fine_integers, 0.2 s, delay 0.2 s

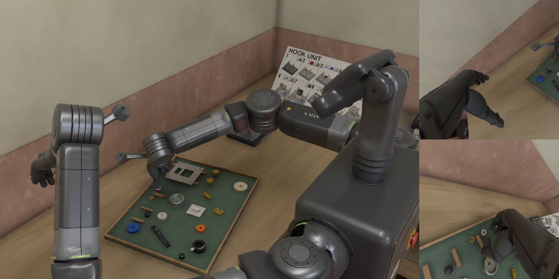R 606 4 62, 0 0 -100, 76 -65 0, 11, tips 18 29 106, 18 65 108, 7 44 74, -10 40 66, -21 39 59. L 480 335 325, 0 0 -100, -100 0 0, 96, tips 15 12 123, 21 -106 124, 4 -106 125, -13 -107 122, -28 -104 102. Base. Camera -129 634 845, 53 -65 -55, -78 -63 -1
60646,382,6177,-28527,-13137,7,1055,1766,2859,10629,1774,6466,10797,651,4362,7389,-976,4014,6595,-2124,3922,5915,47997,33478,32475,22195,-22207,17,9600,1511,1199,12309,2107,-10567,12423,401,-10621,12530,-1251,-10689,12155,-2812,-10439,10221,0,0,0

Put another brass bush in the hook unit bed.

60764,2696,3473,-28474,-13279,-42,1043,1759,2851,10629,1772,6438,10790,650,4368,7405,-977,4008,6509,-2103,3921,5930,48023,33392,32509,22202,-22216,-2,9600,1511,1198,12309,2107,-10567,12423,401,-10621,12529,-1251,-10689,12155,-2812,-10439,10221,-1,-16,-4
